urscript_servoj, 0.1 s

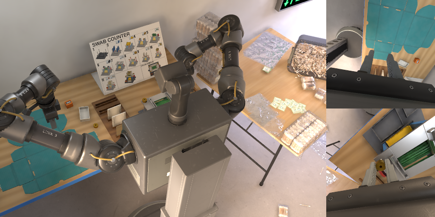R joints 109 37 -125 131 -62 -4 -159, 403 -266 141, 0 0 -100, 39 92 0, 22. L joints 138 53 -126 127 -78 24 66, 410 369 311, 0 0 -100, 100 -3 0, 32. Torso joints 745. Base. Camera -603 486 1557, 54 -35 -77, -49 -87 5
servoj([1.9014, 0.6540, -2.1895, 2.2844, -1.0908, -0.0642, -2.7780]) # right
rq_move(203) # right
servoj([2.4153, 0.9255, -2.2014, 2.2133, -1.3541, 0.4274, 1.1444]) # left
rq_move(180) # left
set_torso([0.745])
set_base([0.000, 0.000, 0.0000])

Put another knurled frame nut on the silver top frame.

servoj([1.8912, 0.6536, -2.1916, 2.2788, -1.0880, -0.0733, -2.7828]) # right
rq_move(255) # right
servoj([2.4142, 0.9246, -2.2015, 2.2120, -1.3538, 0.4274, 1.1439]) # left
set_base([0.000, 0.000, -0.0003])
